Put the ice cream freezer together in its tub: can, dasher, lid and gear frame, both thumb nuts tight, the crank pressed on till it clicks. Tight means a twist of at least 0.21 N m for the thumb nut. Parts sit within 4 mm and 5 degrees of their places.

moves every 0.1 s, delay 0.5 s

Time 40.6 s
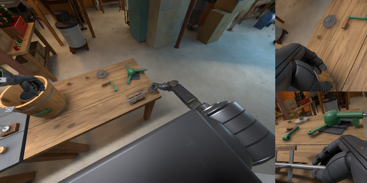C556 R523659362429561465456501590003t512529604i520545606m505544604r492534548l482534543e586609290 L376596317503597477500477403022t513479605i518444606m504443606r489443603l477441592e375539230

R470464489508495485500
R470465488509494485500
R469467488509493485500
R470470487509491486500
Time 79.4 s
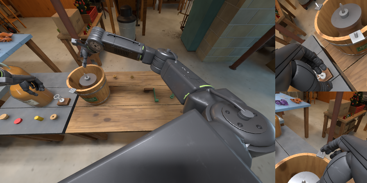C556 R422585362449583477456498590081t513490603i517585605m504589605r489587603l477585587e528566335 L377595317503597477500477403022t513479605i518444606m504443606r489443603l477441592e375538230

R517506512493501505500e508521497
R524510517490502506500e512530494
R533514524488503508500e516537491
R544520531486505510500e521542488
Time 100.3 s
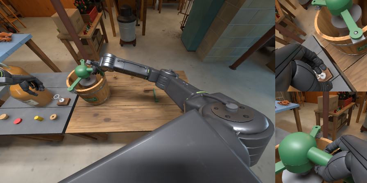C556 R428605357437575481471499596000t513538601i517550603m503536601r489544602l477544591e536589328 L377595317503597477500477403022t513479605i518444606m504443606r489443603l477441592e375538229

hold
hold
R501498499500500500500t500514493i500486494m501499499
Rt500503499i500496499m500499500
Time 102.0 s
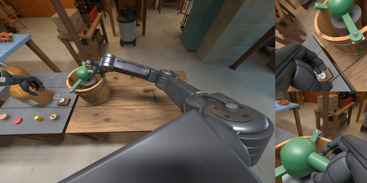C556 R428604358436575481471500596039t512514604i518573605m501559604r489563602l475564593e536588328 L376595317503597477500477403022t513479605i518444606m504443606r489443603l477441592e375538230

hold
Ri500498500
hold
hold
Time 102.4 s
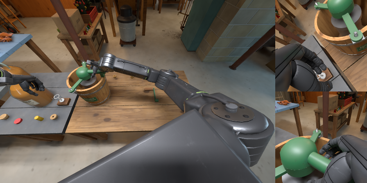C556 R428605358437575481471500596051t513508604i518574605m503570605r490570602l477571592e536589328 L377596317503597477500477403022t513479605i518444606m504443606r489443603l477441592e375538230

hold
hold
R501500499
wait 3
R506492501
R511484503
R516476504
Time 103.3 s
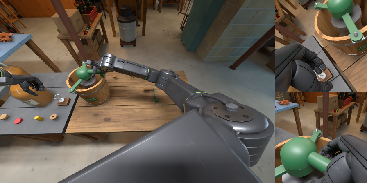C556 R428605358437575481471500596049t512508604i518570605m503570605r490570602l477572592e536589328 L376595317503597477500477403022t513479605i518444606m504443606r489443603l477441592e375538230

R519472505
R518466505
R517462505
R516455504e508477511
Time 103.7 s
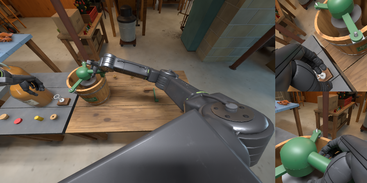C556 R429603358437575481471500596049t512508604i518570605m503570605r490570602l477572592e537588328 L377595317503597477500477403022t513479605i518444606m504443606r489443603l477441592e375538230

R516450504
R514455503
R511464502
R507477501
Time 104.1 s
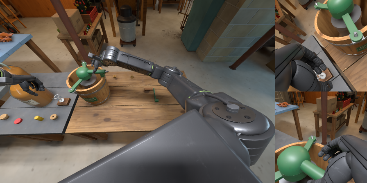C556 R434594360436575481471500596049t512509604i518570605m503570605r490570602l477572592e540584331 L376595317503597477500477403022t513479605i518444606m504443606r489443603l477441592e375538230

hold
hold
hold
hold
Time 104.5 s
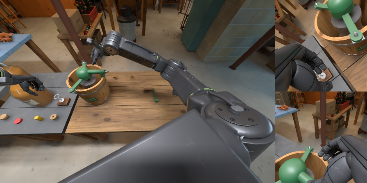C556 R438580361436575481471500596049t512509604i518570605m503570605r490570602l477572592e542577334 L376595317503597477500477403022t513479605i518444606m504443606r489443603l477441592e375538230

hold
Rt500498501i499503501m500496499r500499500
Rt500492501i498509501m500483491r500487496l501494500
Rt500486500i496515499m501472477r501470482l503476495
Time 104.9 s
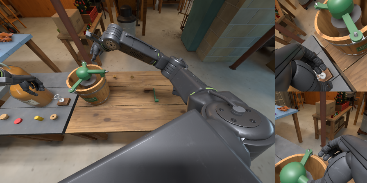C556 R439577361437575481471500596049t512509604i518570605m503570605r490570602l477572592e543576334 L376595317503597477500477403022t513479605i518444606m504443606r489443603l477441592e375538230

Rt500485499i496515498m502473465r501468466l506462476
Rt500489498m502486471r501480460l504470463
Rm501495483r501493476l502488467
Rm500499493l500499482
Rm500499496r500500498
Rr500500496l500500497
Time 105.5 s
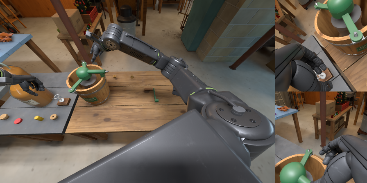C556 R439577361437575481471500596054t512498605i515582606m504546588r491546591l479554589e543576334 L376595317503597477500477403022t513479605i518444606m504443606r489443603l477441592e375538230

Rm500500499r500501497 B503499500
Rr500500498 B512495501
R501500500 B524489501
B533485502
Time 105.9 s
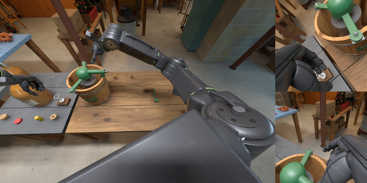C556 R439577361437575481471500596060t512490603i513589604m505537564r492533559l482532552e543576334 L376595317503597477500477403022t513479605i518444606m504443606r489443603l477441592e375538230

B535485502
B528488501
B515493500
hold
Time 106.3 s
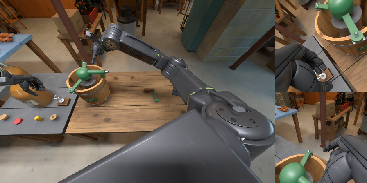C556 R439576362437575481471499596060t512490603i513589604m505537562r492534556l482533550e542576338 L376595318503597478500478403022t513479605i518444606m504443606r489443603l477441592e375539234

hold
hold
hold
hold
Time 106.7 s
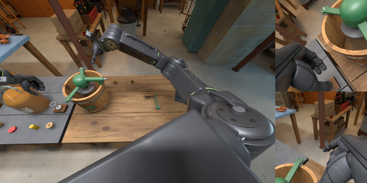C557 R439578360437575480471501596060t512490603i513589604m505537562r492534556l482533550e543575332 L377596316503597476500476403022t513479605i518444606m504443606r489443603l477441592e375538227

hold
hold
hold
hold
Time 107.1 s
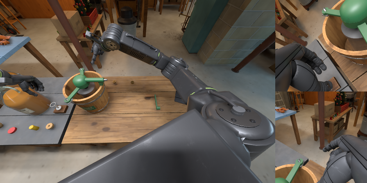C556 R439576361437575481471499596060t512490603i513589604m505537562r492534556l482532550e542576336 L376595317503597478500478403022t513479605i518444606m504443606r489443603l477441592e375539231

hold
hold
hold
hold
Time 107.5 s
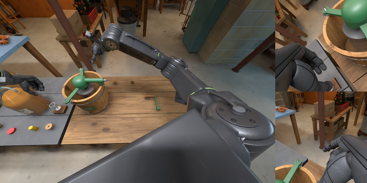C556 R439577361437575481471500596060t512490603i513589604m505537562r492534556l482532550e543576334 L376595317503597477500477403022t513479605i518444606m504443606r489443603l477441592e375538229

hold
hold
hold
hold
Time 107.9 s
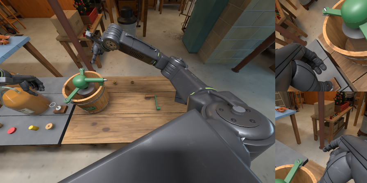C556 R439577361437575481471500596060t512490603i513589604m505537562r492534556l482532550e543576334 L376595317503597477500477403022t513479605i518444606m504443606r489443603l477441592e375538230

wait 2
R506507502501500498500t500504501i500496501
R511517506502499496500t500512501i500489501
R520532512503498493500t500516501i500484501
R527543517504498490500t500512502i500489502m500500499r500500499
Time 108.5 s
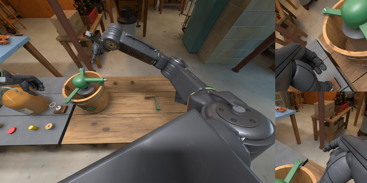C556 R439577361437575481471500596060t512490603i513589604m505537562r492534556l482532550e543576334 L376595317503597477500477403022t513479605i518444606m504443606r489443603l477441592e375538230

R532552520505497488500t500501500i500498500m500500501
R534556522505497486500t500502500i500498500m500500501
R535558522505497486500t501515499i501486499m500500499r500500499
R535559522505497486500t500499500i500500499m500500499r500500501e518507495
R535559522506497486500t500503500i500498500r500500501
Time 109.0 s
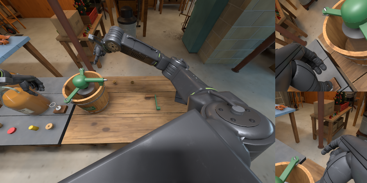C556 R443583364441578482470499595041t512503604i513575605m505537562r492534556l482532550e547578334 L376595317503597477500477403022t513479605i518444606m504443606r489443603l477441592e375538230

R535560522506497485500t500495500i499506500m500500501
R535559522506497485500
R535559522506497486500
R535559522506497486500
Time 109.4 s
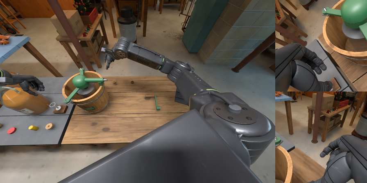C556 R453601371453587485467499594027t513511605i513566606m505537562r492534555l482532550e553581332 L376595317503597477500477403022t513479605i518444606m504443606r489443603l477441592e375538230

R535559522506497486500
R535560522506497485500
R535559522506497485500e493509497
R534557521506497486500e490509497
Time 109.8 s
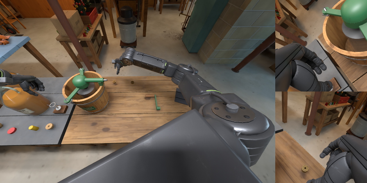C556 R464621378468594489463499593034t513507605i512571605m505537562r492534556l482533550e557584330 L376595317503597477500477403022t513479605i518444606m504443606r489443603l477441592e375538230

R531552520505498487500e487509497
R525542516505498490500e486509497
R518531511504499493500
R511518506
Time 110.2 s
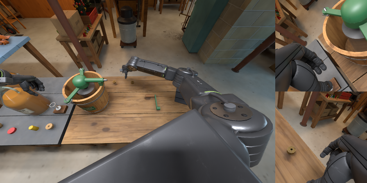C556 R476640386484598494460499591035t513507605i512572605m505537563r492534556l482533550e557588328 L376595317503597477500477403022t513479605i518444606m504443606r489443603l477441592e375539230

R506509502501500498500
hold
hold
hold
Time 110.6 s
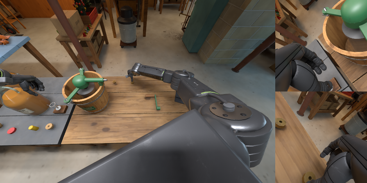C556 R486657392497600498457500590035t513507605i512572605m505537563r492534556l482533550e554590327 L376595317503597477500477403022t513479605i518444606m504443606r489443603l477441592e375538230

hold
hold
hold
R499499499
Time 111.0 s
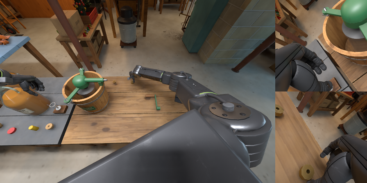C556 R488660393500600500457500590035t513507605i512572605m505537563r492534556l482533550e553591327 L376595317503597477500477403022t513479605i518444606m504443606r489443603l477441592e375538230

hold
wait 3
R501507499
R501515499
R501521499
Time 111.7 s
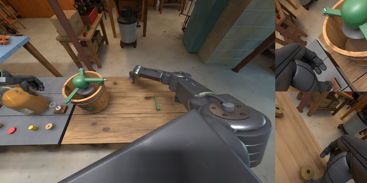C556 R487660393500600500457500590035t513507605i512572605m505537563r492534556l482533550e553591327 L376595317503597477500477403022t513479605i518444606m504443606r489443603l477441592e375538230

R501521499501500499500
R502520499
R501517499
R502512499500500500500
hold
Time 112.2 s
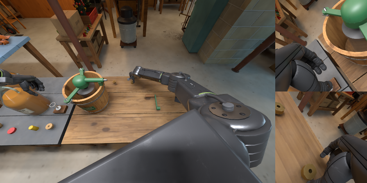C556 R487664393499600500457500590035t513507605i512572605m505537563r492534556l482533550e551592326 L376595317503597477500477403022t513479605i518444606m504443606r489443603l477441592e375538230

hold
hold
hold
Rt500503500i500496500
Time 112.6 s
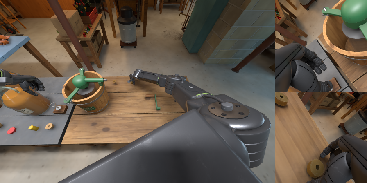C556 R487670393500600500457500590035t513507605i512572605m505537563r492534556l482533550e547595325 L376595317503597477500477403022t513479605i518444606m504443606r489443603l477441592e375538230

hold
Rt500503500i500496500
Rt499503500i500495500
Rt499503500i500495500
Rt500503500i500495500
Rt500504500i500494500
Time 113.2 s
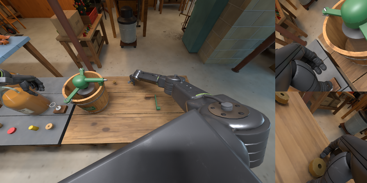C556 R487671393500600500457500590033t513508605i512570605m505537563r492534556l482533550e547595325 L376595317503597477500477403022t513479605i518444606m504443606r489443603l477441592e375538230

Rt500504500i500494500
Rt500505500i500494500
Rt500505500i500494500
Rt500506500i500494500
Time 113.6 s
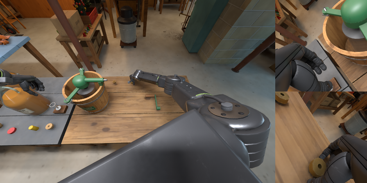C556 R487671393500600500457500590026t512512605i512564606m505537563r492534556l482533550e547595325 L376595317503597477500477403022t513479605i518444606m504443606r489443603l477441592e375538230

Rt500503499i500496499
Rt500507498i501492498m500500499r500500499
Rt501512497i502488496m500500497r500500497l501500498
Rt501514497i502487496
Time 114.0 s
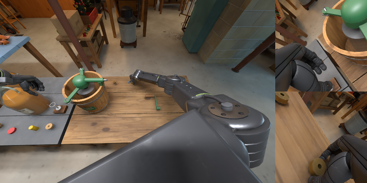C556 R487671394500600500457500590019t512516605i513558606m505537563r492534556l482533550e547595325 L376595317503597477500477403022t513479605i518444606m504443606r489443603l477441592e375538230

Rm500500497
Rm500500497r500500498l501500498
Rr500500498
Rm500500497r500500498l500500498
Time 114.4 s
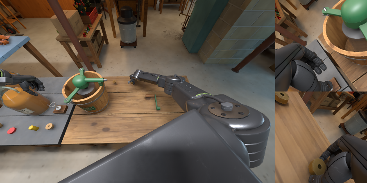C556 R487671394500600500457500590016t512518605i512556606m505537561r492534555l482533549e547595325 L376595317503597477500477403022t513479605i518444606m504443606r489443603l477441592e375538230

hold
Rm500500498r500500498l500500498
Rm500500498r500500498l500501498
R501497499
R500491499
R500482499m500501498r500501499l500501499
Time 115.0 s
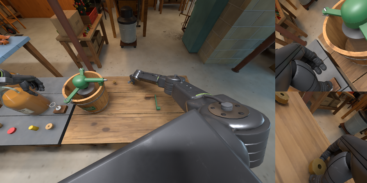C556 R487671393500600500457500590016t512518605i512556605m505537556r492533550l482533545e547595325 L376595317503597477500477403022t513479605i518444606m504443606r489443603l477441592e375538230

R501472499
R501466499
R501467499
R501473498r500501499l500501500
R501483498
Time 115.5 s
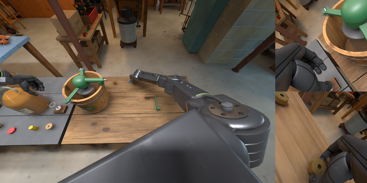C556 R487669393500600500457500590016t512518605i512556605m506537554r492534549l482534544e548594325 L376595317503597477500477403022t513479605i518444606m504443606r489443603l477441592e375538230

R501491499
hold
Rr499501499
hold
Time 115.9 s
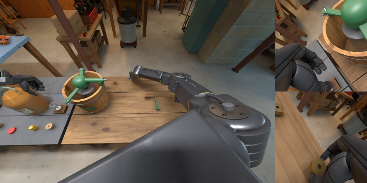C556 R487659393500600500457500590016t512518605i512556605m506538552r492534548l482535543e553591327 L376595317503597477500477403022t513479605i518444606m504443606r489443603l477441592e375538230

hold
R500493493500496500500e505494503
R500486487500492500500
R499476478500487500500
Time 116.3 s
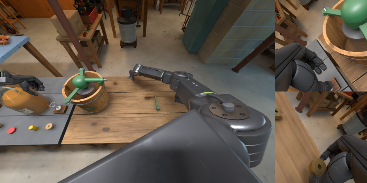C556 R487657393500600500457500590017t512518605i512556605m506538552r491536547l482535543e554590327 L376595317503597477500477403022t513479605i518444606m504443606r489443603l477441592e375538230

R499468471500482500500
R499462465499479500500
R499458462499476500500
R498457460499475500500
R498456459499475500500
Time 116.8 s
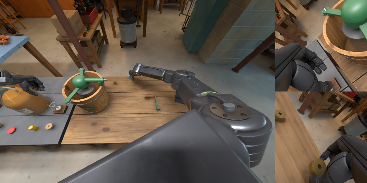C556 R487654390500600500451500587016t512518605i512556605m506538552r491536547l482535543e558588328 L376595317503597477500477403022t513479605i518444606m504443606r489443603l477441592e375538230

R498456459499475501500
R498456459498475500500
R498456459498474500500
R498456459498474500500
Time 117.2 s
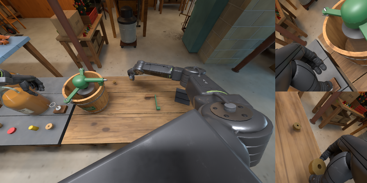C556 R486641379500600500431500573016t512518605i512556605m506538552r491536547l482535543e568582328 L376595317503597477500477403022t513479605i518444606m504443606r489443603l477441592e375538230

R498456459499474500500e511479502
R498456459499475500500e509480502
R496456460499475500500e505482503
R494457460499475500500e498484505
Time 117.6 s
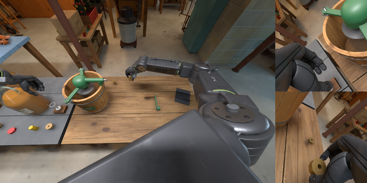C556 R485628367500600500414500552016t512518605i512556605m506538552r491536547l482535543e575576328 L376595317503597477500477403022t513479605i518444606m504443606r489443603l477441592e375538230

R487459461499474500500
R481461463499475500500
R474464466499476500500
R470467470499478500500
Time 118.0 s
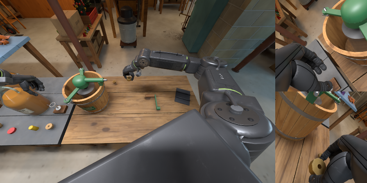C556 R484614354501600500404501527016t512518605i512556605m506538552r491536547l482535543e579570328 L376595317503597477500477403022t513479605i518444606m504443606r489443603l477441592e375538230

R473474476499481500500
R479481482499486501500
R488489489
R495494494
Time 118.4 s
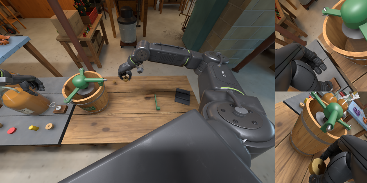C556 R479602343501600499400501500016t512518605i512556605m506538552r491536547l482535543e574566331 L376595317503597477500477403022t513479605i518444606m504443606r489443603l477441592e375538230

R499497497
R501498498500499500500
R501499499
hold
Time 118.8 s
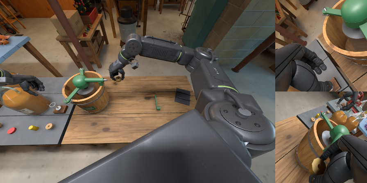C556 R472595336501600499402501482016t512518605i512556605m506538552r491536547l482535543e566565334 L376595317503597477500477403022t513479605i518444606m504443606r489443603l477441592e375538230

hold
B501501504
B503504515
B507509531
B510513546
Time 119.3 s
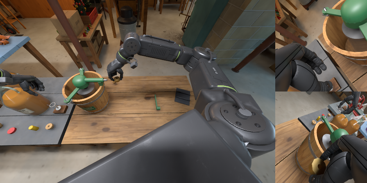C556 R471594336501600498402500481016t512518605i512556605m506538552r491536547l482535543e566565334 L376595317503597477500477403022t513479605i518444606m504443606r489443603l477441592e375538230

B513516558
B515519567
B515520571
B515520570
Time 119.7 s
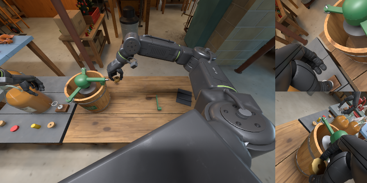C556 R470594336500600498402500481016t512518605i512556605m506538552r491536547l482535543e564565334 L376595317502597477501477403022t513479605i518444606m504443606r489443603l477441592e374538230

B514519566
B512516557
B509512544
B506508529
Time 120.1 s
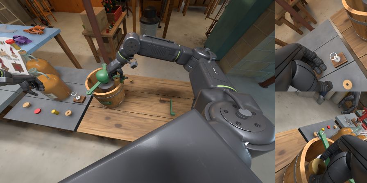C556 R471595336501600498402500481016t512518605i512556605m506538552r491536547l482535543e566565334 L376596317503597477500477403022t513479605i518444606m504443606r489443603l477441592e375538229

hold
hold
hold
hold
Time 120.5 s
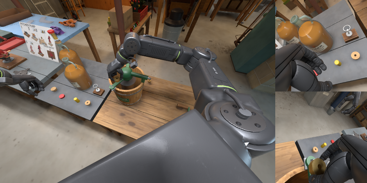C556 R471595336501600498402501481016t512518605i512556605m506538552r491536547l482535543e567565334 L377596317503597477500477403022t513479605i518444606m504443606r489443603l477441592e376538230

hold
hold
hold
hold
